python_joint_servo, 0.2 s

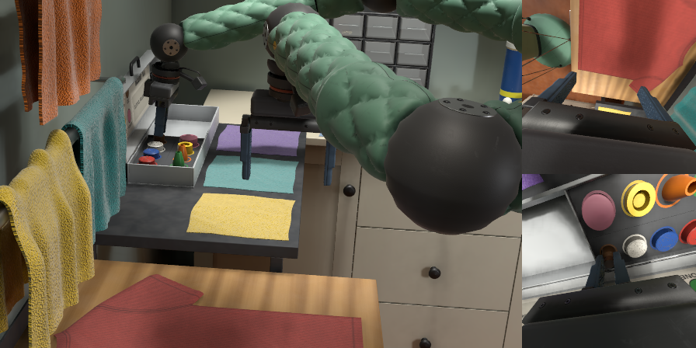R joints 95 48 -113 67 99 -67 17, 960 -526 70, 11 0 -99, 0 100 0, 17. L joints 99 50 -92 125 97 -90 -15, 621 160 251, 0 0 -100, 100 0 0, 110. Torso joints 680. Base. Camera 562 1331 708, 8 -93 -37, -99 -10 4
right.servo_j([1.662, 0.844, -1.978, 1.166, 1.733, -1.175, 0.295])
right.gripper.move(0.017)
left.servo_j([1.730, 0.873, -1.614, 2.176, 1.695, -1.575, -0.270])
left.gripper.move(0.110)
torso.move(0.680)
base.move(0.000, 0.000, 0.000)

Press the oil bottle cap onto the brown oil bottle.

right.servo_j([1.662, 0.844, -1.976, 1.166, 1.735, -1.177, 0.294])
right.gripper.move(0.032)
left.servo_j([1.731, 0.874, -1.614, 2.180, 1.695, -1.575, -0.267])
